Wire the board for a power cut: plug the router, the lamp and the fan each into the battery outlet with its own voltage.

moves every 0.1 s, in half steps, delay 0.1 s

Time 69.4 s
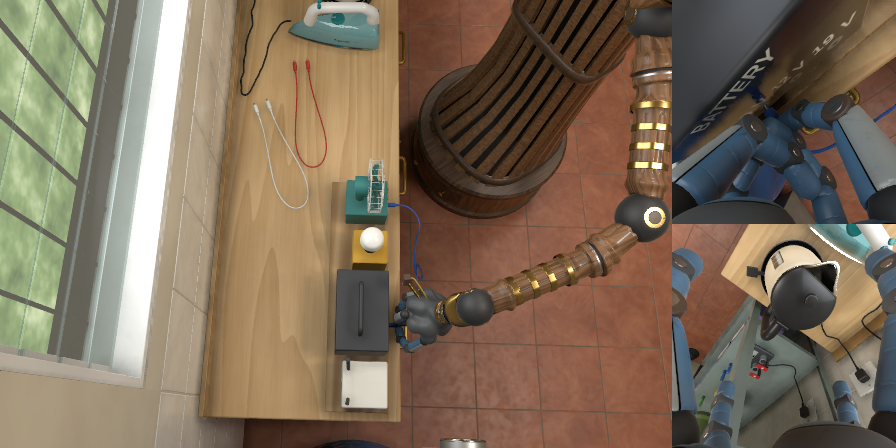C572 R511803585496600497401496511195t500390679i609500679m500609679r391500679e528737486 L536878312448586500500500600004t500503665i474500611m498479664r516500642e664802361

hold
hold
L495496503
L492496504
L491496503e482492498
L489496503e479494500
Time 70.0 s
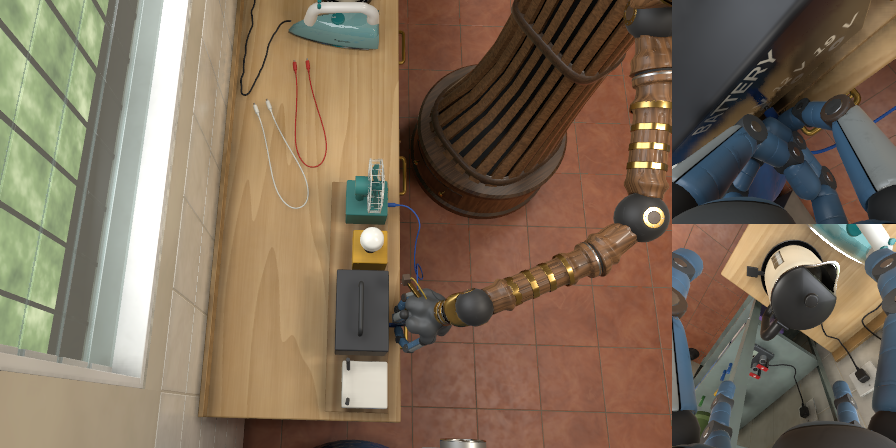C572 R511803585496600497401496511195t500390679i609500679m500609679r391500679e528737486 L536878312448586500500500600005t500504665i474500611m498479664r516500642e663802361

L487496502
L486496504
hold
hold
hold
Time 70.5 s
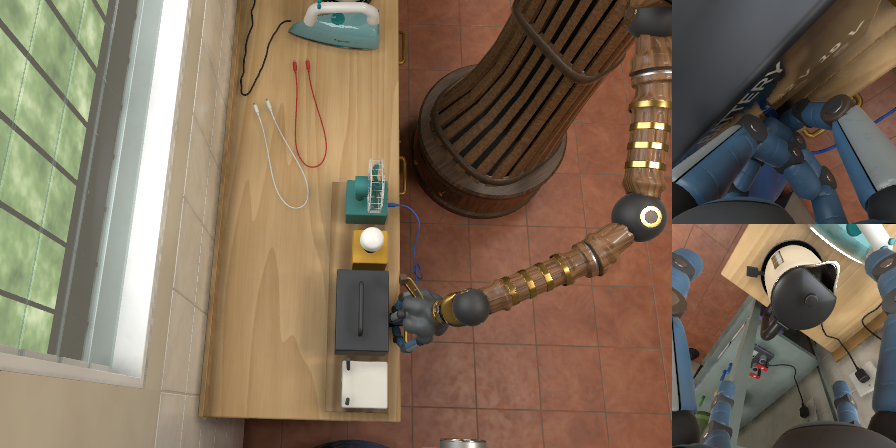C572 R511803585496600497401496511195t500390679i609500679m500609679r391500679e528737486 L534878312449586500500500600005t500504665i474500611m497479664r516500642e662801360

hold
L499498502
L505498504
hold
hold
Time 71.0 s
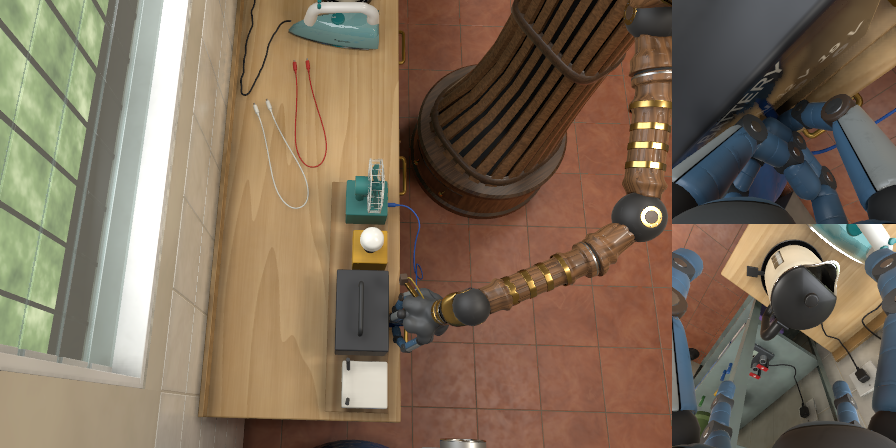C572 R511803585496600497401496511195t500390679i609500679m500609679r391500679e528737486 L534878312448586500500500600004t500503665i474500611m497479664r516500642e662801360

L501496503
hold
hold
hold
hold
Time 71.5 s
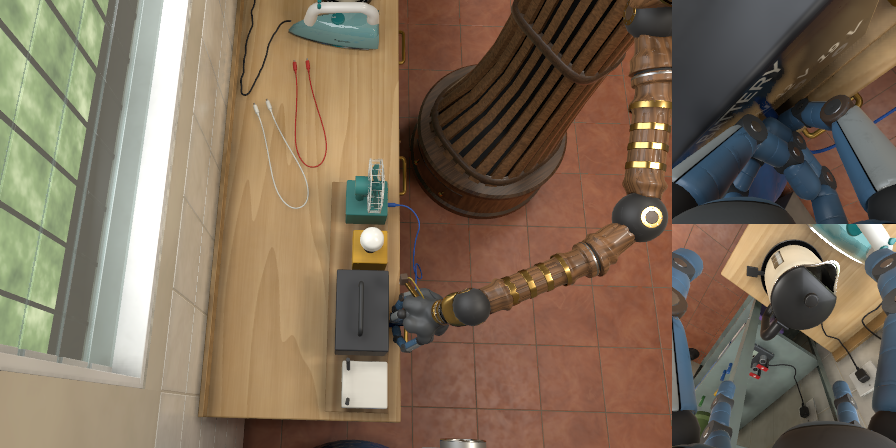C572 R511803585496600497401496511195t500390679i609500679m500609679r391500679e528737486 L534878312448586500500500600005t500504665i474500611m497479664r516500642e662801360

Lt500510507m500497498
Lt500509503m501494499
Lt500509503m502491503
Lt500509502m502489506
Lt500508501m501489505
Lt500503499m501494504
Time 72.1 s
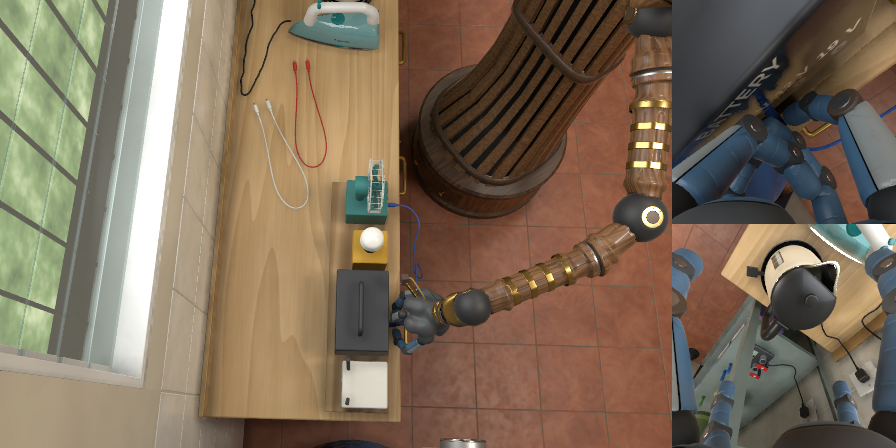C572 R511803585496600497401496511195t500390679i609500679m500609679r391500679e528737486 L535878312448586500500500600023t500514669i474500611m499471666r516500642e663801360

Lt500497497m500499503
hold
Lm500501503
Lm500499503
Lm500498503
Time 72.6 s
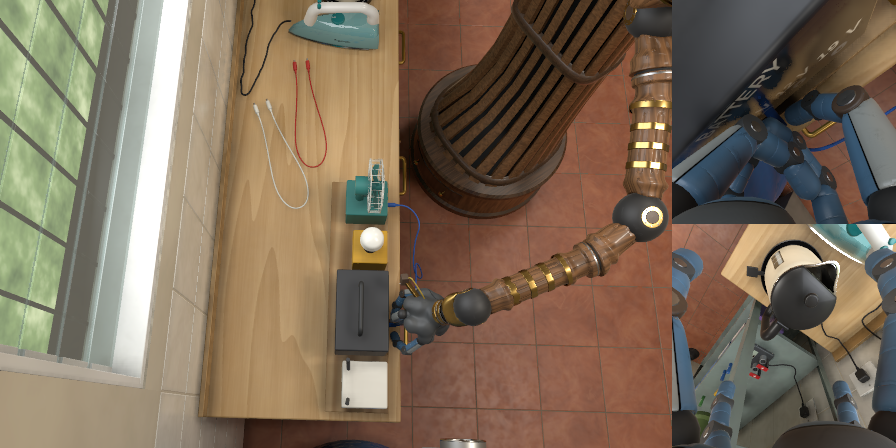C572 R511803585496600497401496511195t500390679i609500679m500609679r391500679e528737486 L535878312448586500500500600029t500515667i474500611m500466672r516500642e663801360

Lt500500501m500497503
L503494503m500497503
L512484502t500501502m500497503
L522472505t500501502m500497503
L525470527t500501502m500496503
L524474552t500500501e539490496
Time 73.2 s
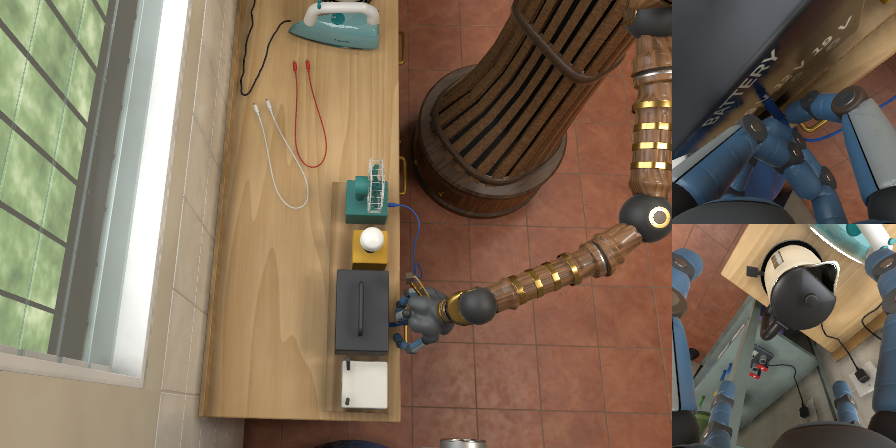C572 R511803585496600497401496511195t500390679i609500679m500609679r391500679e528737486 L538874312448585500500500600036t500516669i474500611m500460678r516500642e666800360

L526476575500502500500t500500498e549488497
L532478592500506500500t500501499e554494500
L533480603502510501500t500500499e553500504
L533482603502514501500t500499498e544504506
L531482602501516503500e540504506
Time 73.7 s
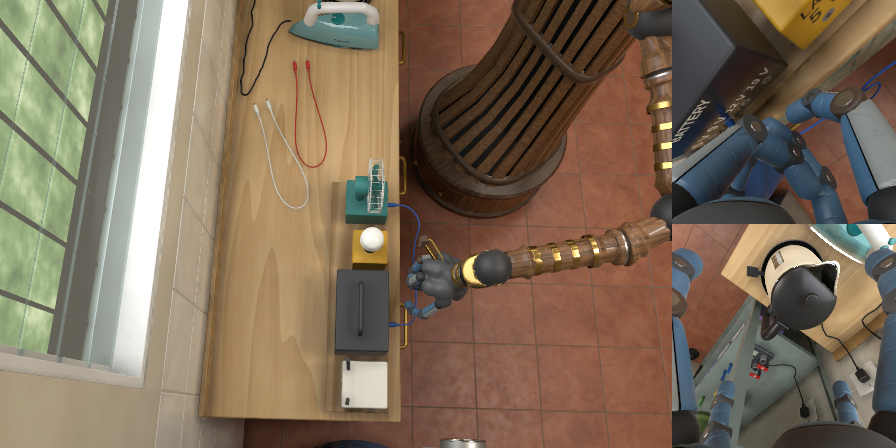C572 R511803585496600497401496511195t500390679i609500679m500609679r391500679e528737486 L545869335448585502504501600038t500516669i474500611m500458679r516500642e682798360

L528486603502516501500t500499498e536504507
L526486605502516501500t500499498e532502506
L523486606504518501500e525504506
L521486605504518501500t500499499e517506505
L519486605502518501500e513504504
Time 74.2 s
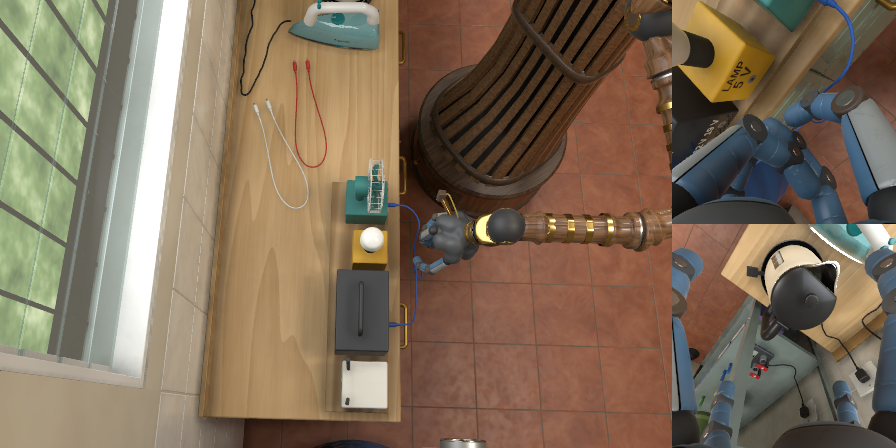C572 R511803585496600497401496511195t500390679i609500679m500609679r391500679e528737486 L552865363447584510519500598036t500514665i474500611m500458679r516500642e693798362

L515488605502518501500e506504502
L510488608501518503500e497506501
L504488608501518503500t500500501e485508500
L500488605502518501500e478508497
L496490599502516501500t500501501e468508496
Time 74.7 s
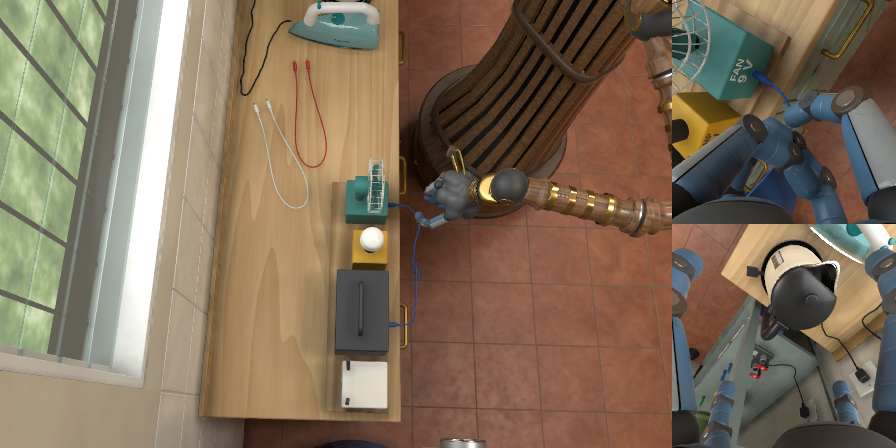C572 R511803585496600497401496511195t500390679i609500679m500609679r391500679e528737486 L555862392448583518534501594036t500514665i474500611m500458679r516500642e695799363

L491492587502514501500t500501501e466508495
L490494570502512501500t500501501e466508495
L492496552502510501500t500501501e471508497
L495496528t500501502e482504498
L499496510e492500499
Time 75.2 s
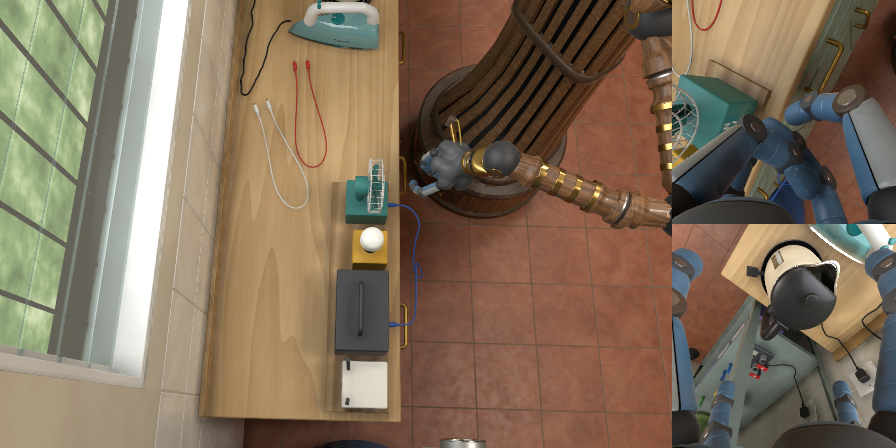C572 R511803585496600497401496511195t500390679i609500679m500609679r391500679e529737486 L553861411450583525544500590037t500515667i474500611m500458679r516500642e688801362

Lt500501502e496500499
Lt500499500
L498498506500502500500t500505494i514500534m500499496r485500519
L490498526499506502500i578500574m500505489r415500545
L482498551501510503500t500505496i658500553m500508485r343500513
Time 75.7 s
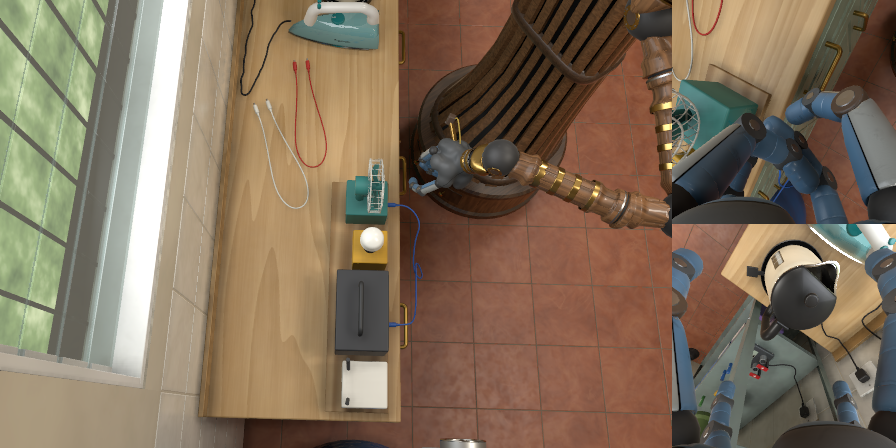C572 R511803585496600497401496511195t500390679i609500679m500609679r391500679e529737486 L552860412450583526546500589040t500518665i477500625m500459676r506500657e687801362

L473496573501512503500i658500511m500510489r363500488e440508498
L464492587499514502500m500510495e422506496
L458494594499516502500m500510498e412510499
L455494591502516501500t500506499m500506499e408512505
L452494579502514501500t500505499m500505499e412510508
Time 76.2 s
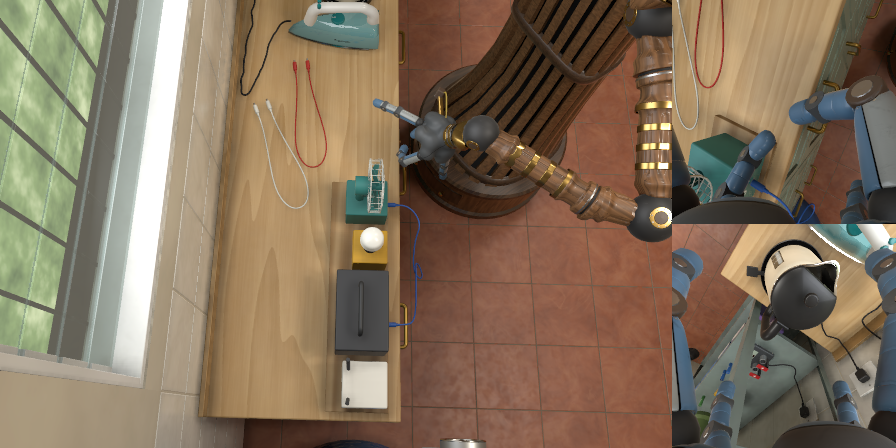C572 R511803585496600497401496511195t500390679i609500679m500609679r391500679e529737486 L543860434452582533557500582027t500521664i644500659m500474663r355500659e670803361

L456496568501512503500t500499500m500504500e419506510
L462498553501510503500t500495499i500500501m500502499
L473498540501508503500t500492496i497500503m500507495r503500502
L487498521t500499499i500500501m500502499r500500499
L498498508t500498498i496500503m500506497r502500501
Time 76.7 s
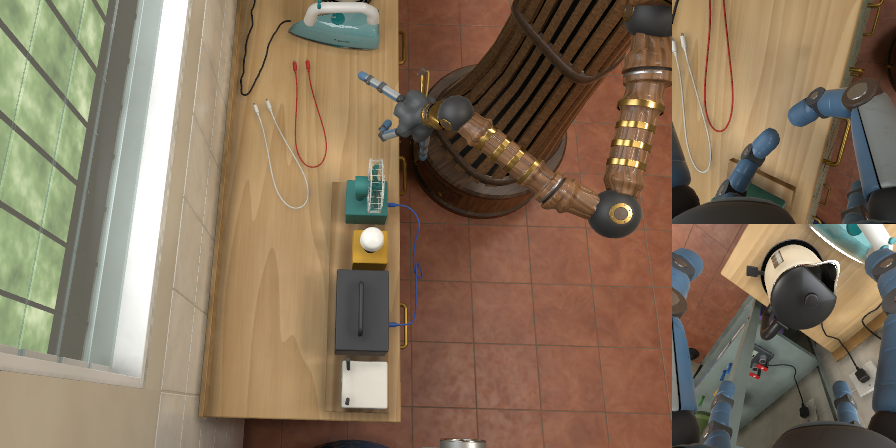C572 R510803585496600497401496511195t500390679i609500679m500609679r391500679e529737486 L532859449455581538565500576018t500518660i644500659m500481660r357500660e651805363

Lt500503502i501500499m500498503r497500498
Lt500502502i503500497m500497503
Li505500496
Lt500501501i505500496
hold
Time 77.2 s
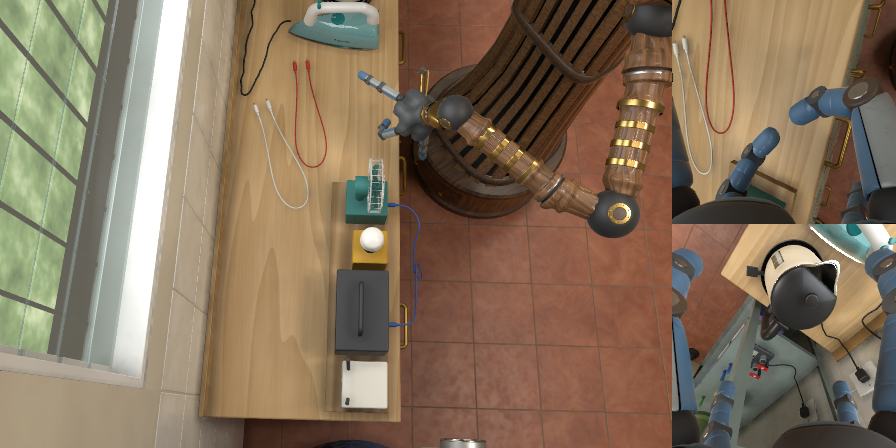C572 R511803585496600497401496511195t500390679i609500679m500609679r391500679e528737486 L532859449455581538565500576022t500521662i644500659m500479663r354500658e650806363

L500498500i501500499
Li501500499
Li502500498
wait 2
Li504500496r496500496
Li494500505r499500499
Li490500508
Li488500509
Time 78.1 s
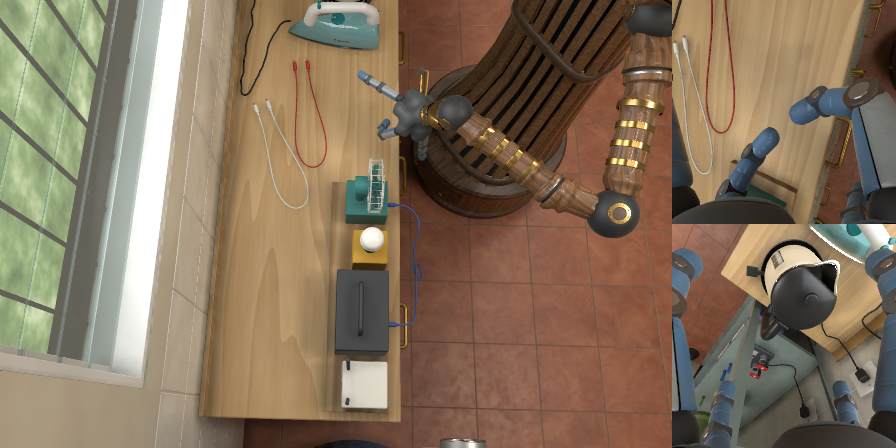C572 R511803585496600497401496511195t500390679i609500679m500609679r391500679e528737486 L532859448455581538565500576023t500521663i643500660m500479663r354500658e650805363

Li488500509
Li487500508
Li487500507
Li486500507
Li486500506
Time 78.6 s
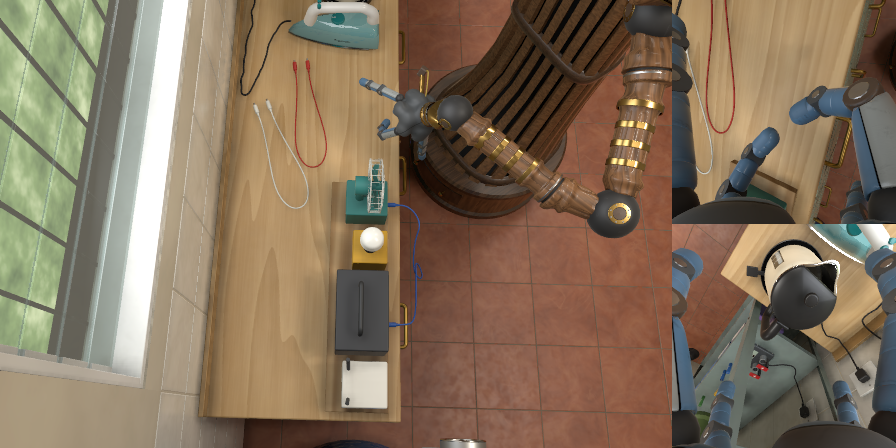C572 R511803585496600497401496511195t500390679i609500679m500609679r391500679e528737486 L532859448455581538565500576023t500521663i620500676m500479663r355500659e650805363

Li486500506
Li486500505
Li486500504
Li485500504r496500496
Li485500503r500500499
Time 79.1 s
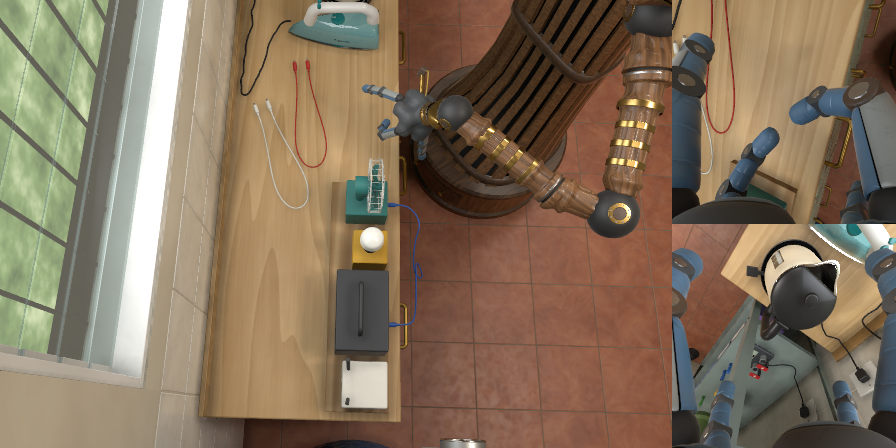C572 R511803585496600497401496511195t500390679i609500679m500609679r391500679e528737486 L532859448455581538565500576023t500521663i598500685m500479663r355500659e650805363

Li485500503r512500510
Li485500502
Li485500501r512500509
Li485500501r513500508
Li485500500r513500508
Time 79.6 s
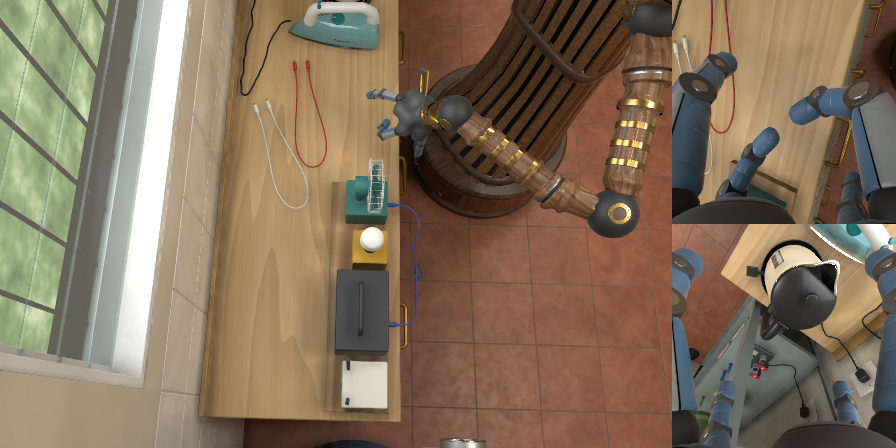C572 R511803585496600497401496511195t500390679i609500679m500609679r391500679e528737486 L532859448455581538565500576023t500521663i575500689m500479663r367500669e650805363

Li485500500r513500507
Li485500499r514500507
Li485500498r514500506
Li485500498r514500506
Li486500497r514500505
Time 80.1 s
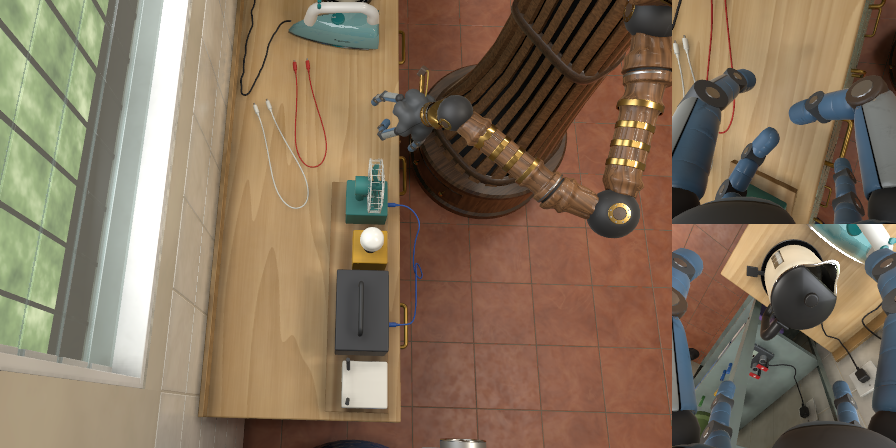C572 R511803585496600497401496511195t500390679i609500679m500609679r391500679e528737486 L532859448455581538565500576022t500521663i552500689m500479663r389500680e650805363

Li486500497r514500504
L499500504i486500496r515500504
L487502515500502500500i486500496r515500503
L473504527500504500500i486500495r515500503
L458508539500506500500i487500495r515500502e441502515
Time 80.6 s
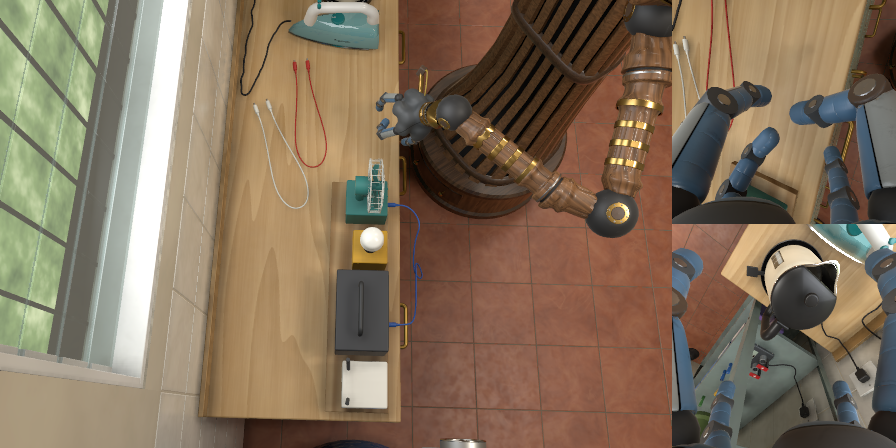C572 R511803585496600497401496511195t500390679i609500679m500609679r391500679e528737486 L531859450455581539565500576023t500521663i530500684m500479663r411500687e648806364

L449508547499510502500i487500494r515500501e431500520
L446506550499512502500i487500494r515500501e427502525
L448504551501512503500i488500493r515500500e428502528
L446502550501512503500i488500493r515500500
L445500548501512503500i488500492r515500499
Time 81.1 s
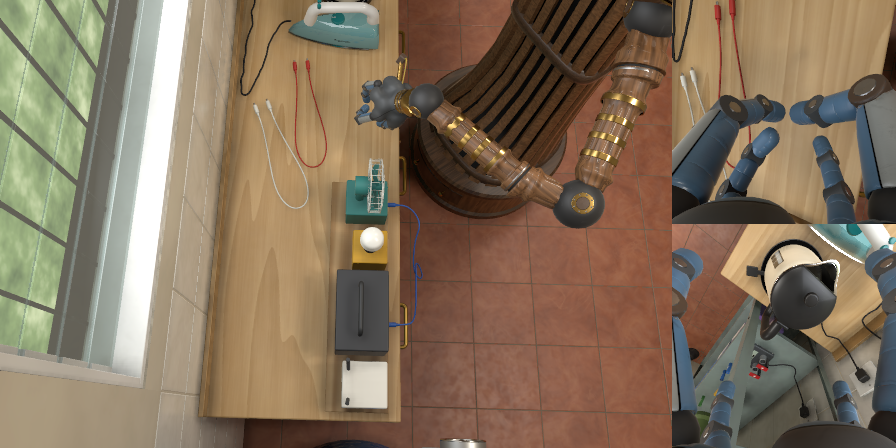C572 R510803585496600497401496511195t500390679i609500679m500609679r391500679e529737486 L517862462459580543572500569023t500521663i510500675m500479663r434500690e630806370

L446502550501512503500i489500492r515500498
L446504550501512503500i489500491r515500498e434498538
L445506548501510503500i489500491r514500497e435496540
L446508546499508502500i490500491r514500497e438500543
L447512548499508502500i490500490r514500496e441506546
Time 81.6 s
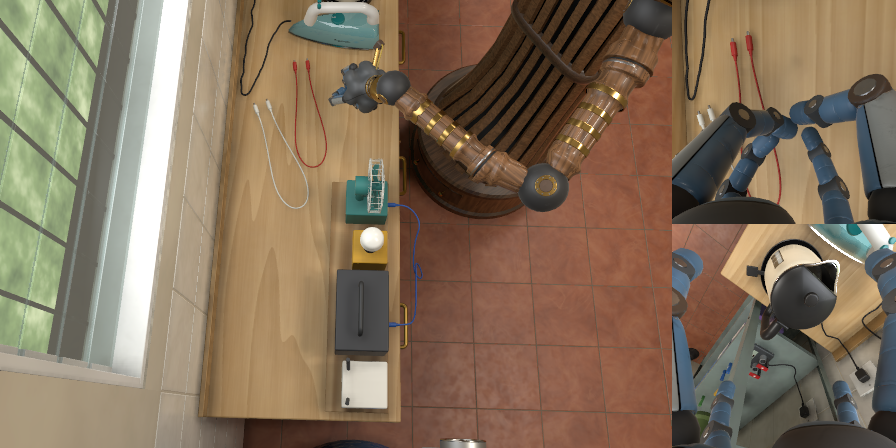C572 R510803585496600497401496511195t500390679i609500679m500609679r391500679e528737486 L501863475463579549580500561023t500521663i492500662m500479663r457500687e611806379

L448514546501508503500i491500490r514500496e443508549
L448518546501508503500i491500490r514500495e446508550
L450520545501508503500i492500489r513500495e447510555
L455522542501508503500i494500491r513500494e454510553
L461522536501506503500i496500493r513500494
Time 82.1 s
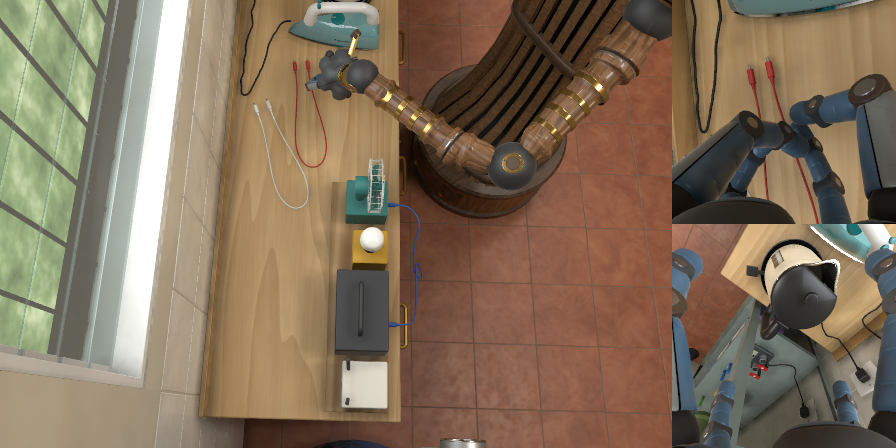C572 R510803585496600497401496511195t500390679i609500679m500609679r391500679e529737486 L486868488468579552585499553023t500521663i478500646m500479663r479500680e595807393

L473520527499504502500i497500494r513500493
L483518520499502502500i497500494r512500493
L493510510i497500493r512500493
Li497500493r512500493
Li497500493r512500493
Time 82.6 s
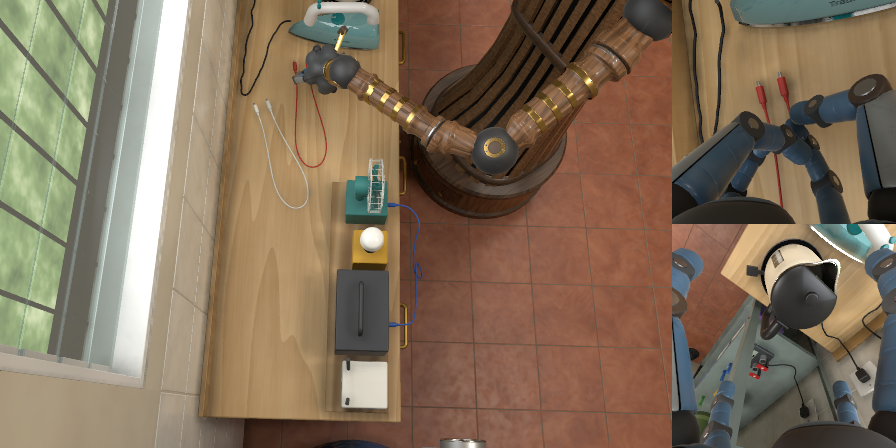C572 R510803585496600497401496511195t500390679i609500679m500609679r391500679e528737486 L479874495469579554587500550023t500521663i476500641m500479663r487500676e589809402

Li497500493r512500492
Li497500492r512500492
Li497500492r512500492
L503496499i497500492r511500492
Li498500493r511500492
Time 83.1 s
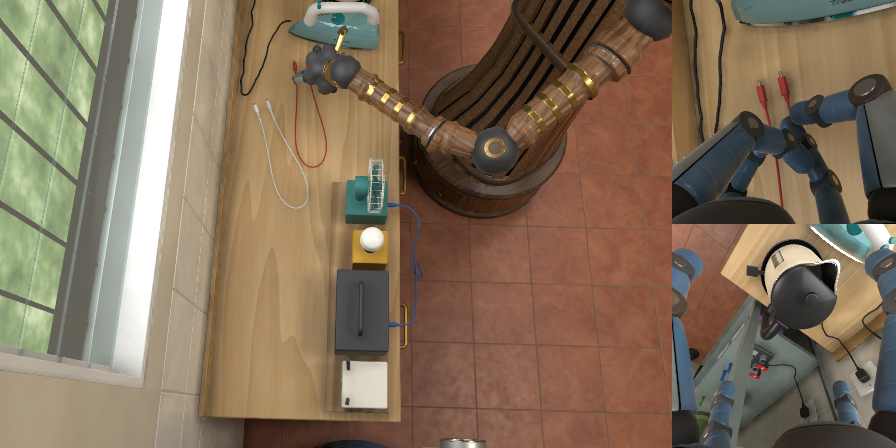C572 R510803585496600497401496511195t500390679i609500679m500609679r391500679e528737486 L479873495469578554587500550023t500521663i475500632m500479663r493500671e589809402

Li498500493r511500492
L504498499500502500500i499500494r511500491
Li499500494r510500491
Li500500495r510500491
L498506508i500500495r510500490
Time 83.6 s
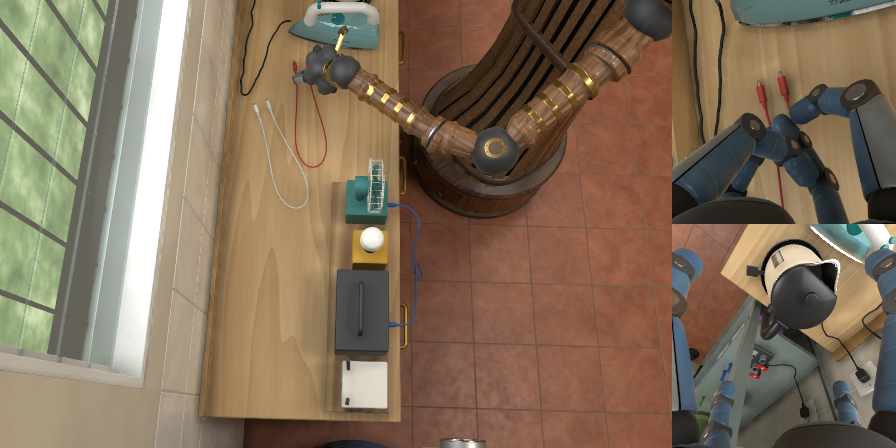C572 R510803585496600497401496511195t500390679i609500679m500609679r391500679e528737486 L479873495469578554587500549023t500522663i474500620m500479663r505500661e589809402

L487524521i501500495r509500490
L479536533502498501500r509500490
L476538536r508500490e477516545
L484538531r508500490e479512540
L493534523i499500500r507500490
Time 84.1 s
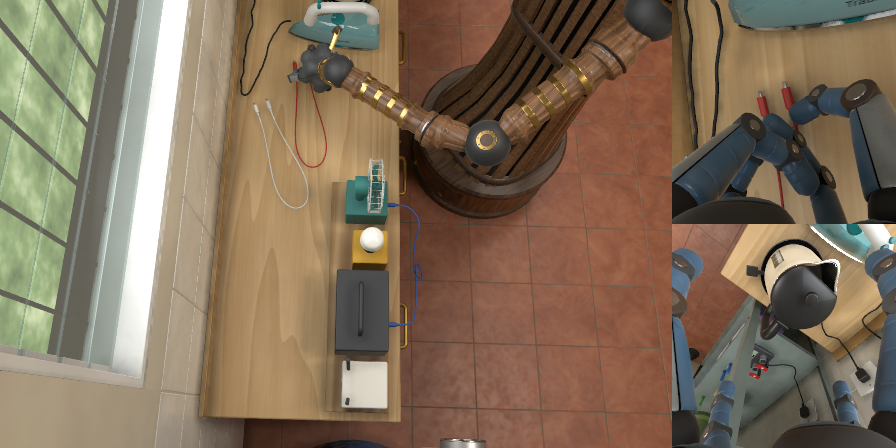C572 R510803585496600497401496511195t500390679i609500679m500609679r391500679e528737486 L474880501469578555587499550023t500521663i475500613m500479663r516500649e585812409

L500528515r507500490
L503522509
L503516505r506500491
L503508505r506500491
Lr506500490
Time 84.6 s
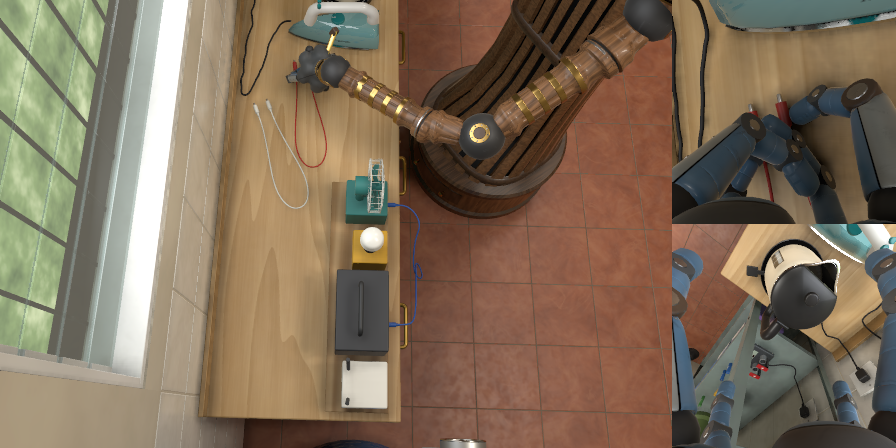C572 R510803585496600497401496511195t500390679i609500679m500609679r391500679e529737486 L473888505469578554587500550023t500521663i475500613m500479663r517500646e583816414

hold
Lr507500490
Lr507500490
hold
Lr507500490
L502496501
hold
Lr507500490
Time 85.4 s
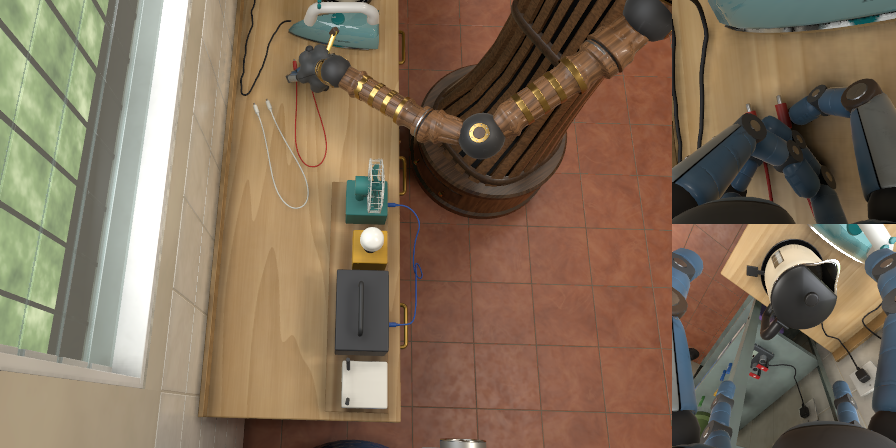C572 R510803585496600497401496511195t500390679i609500679m500609679r391500679e528737486 L473888505469578554587500550023t500521663i475500612m500479662r517500644e583816414

hold
hold
L505496497r507500490
hold
hold
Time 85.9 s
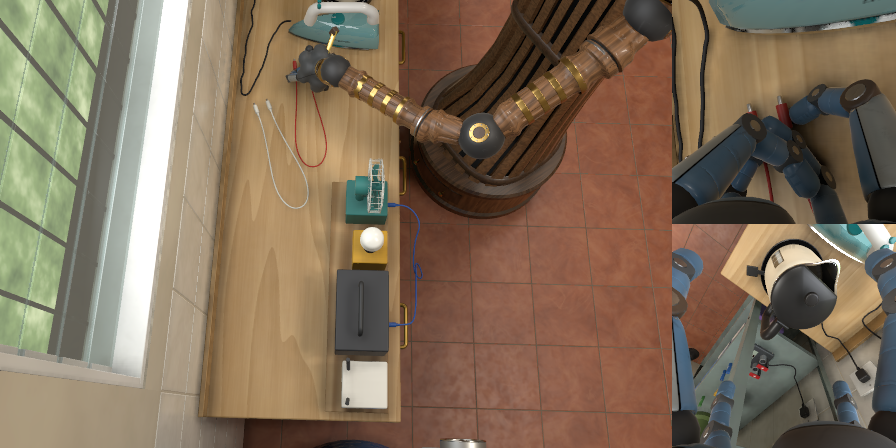C572 R510803585496600497401496511195t500390679i609500679m500609679r391500679e529737486 L473888505469578554587500550023t500521663i475500612m500479663r517500644e583816414

L503498499
Lr507500490
hold
hold
hold
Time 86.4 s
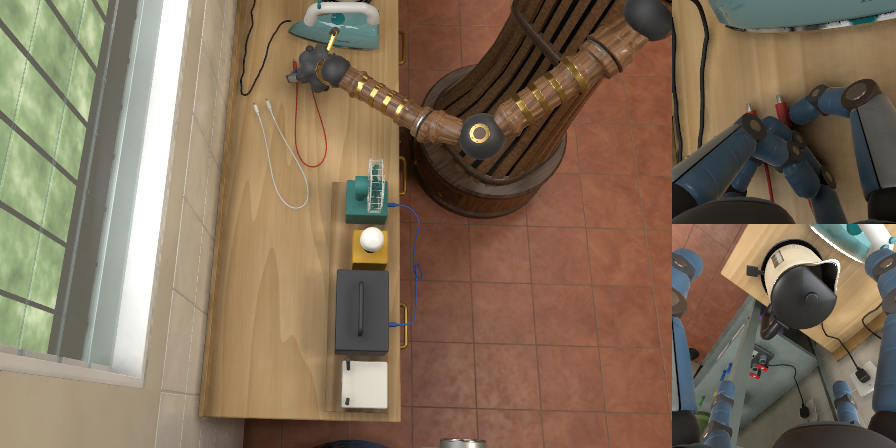C572 R510803585496600497401496511195t500390679i609500679m500609679r391500679e528737486 L473888505469578554587500550023t500521663i475500612m500479663r517500644e583816414

hold
L503500499
hold
hold
hold
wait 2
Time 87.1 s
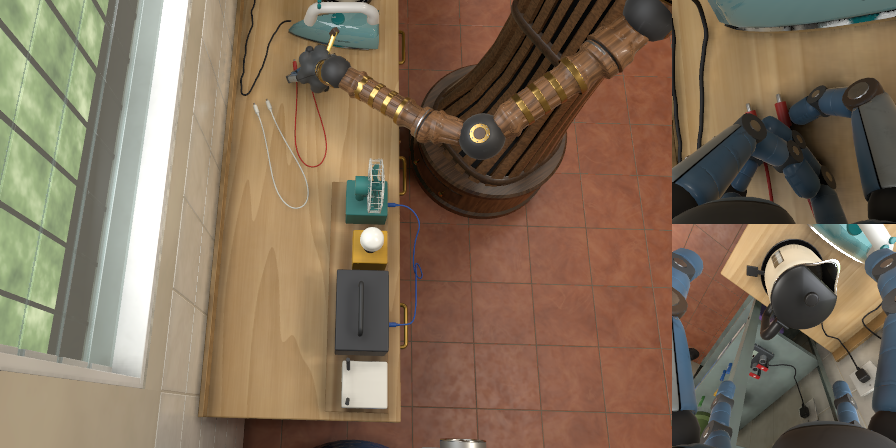C572 R510803585496600497401496511195t500390679i609500679m500609679r391500679e528737486 L473888505469578554587500550023t500521663i475500612m500479663r517500644e584816414

Lt500495504m500506501
Lt500493505
Lt500501504m500506500
L503502499t500508502m500510492
Lt500492501m500510492
Lt500488499m500510492
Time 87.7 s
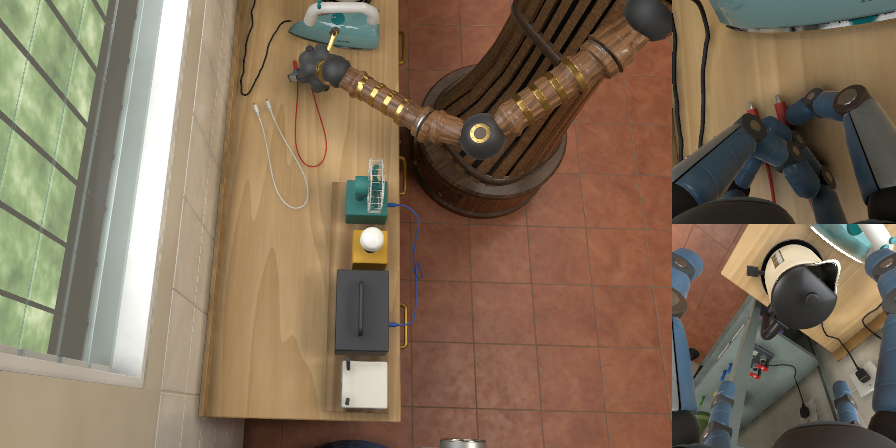C572 R510803585496600497401496511195t500390679i609500679m500609679r391500679e528737486 L473888505469578554586500550012t500518665i475500612m500487662r517500644e584816414

Lm500509492r507500490
hold
hold
L502506501
L503508503
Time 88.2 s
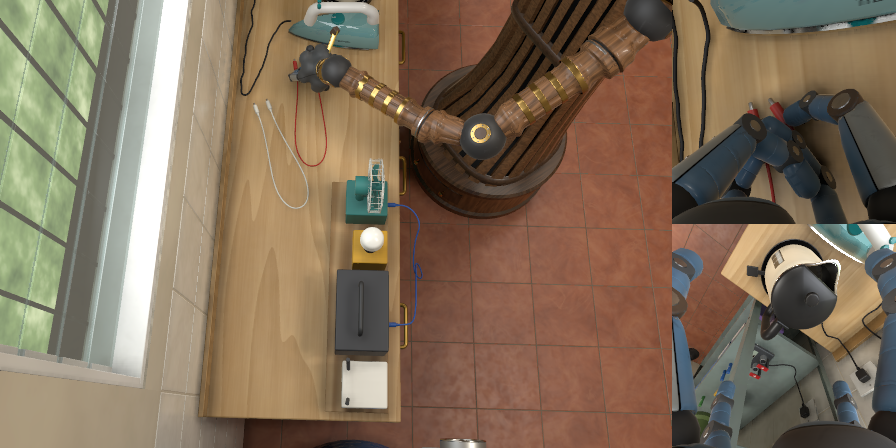C572 R510803585496600497401496511195t500390679i609500679m500609679r391500679e528737486 L473887505469578554587500550005t500513668i475500611m500488660r517500643e584816414

L505510504
L505510504
L505510504
hold
hold
L502506501
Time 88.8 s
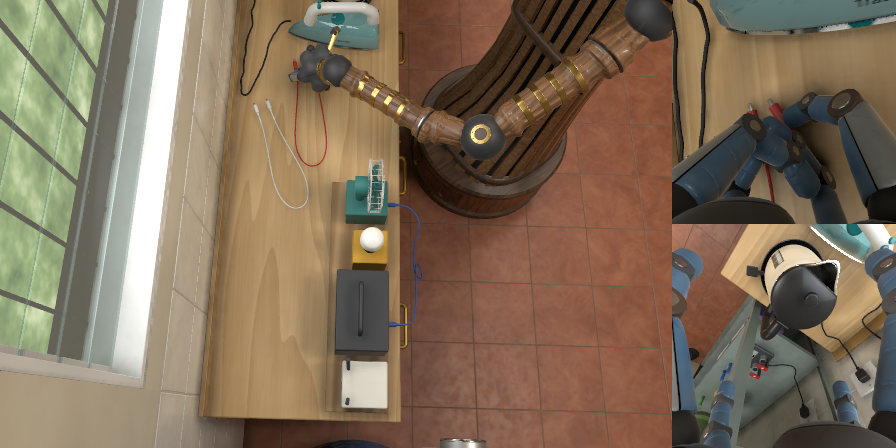C572 R510803585496600497401496511195t500390679i609500679m500609679r391500679e528737486 L473887505469578554586500550005t500511667i475500611m500487660r517500643e584816414

L499500497
L499496497
L501492498
L503488499t500497499r507499490
L503484499t500498499
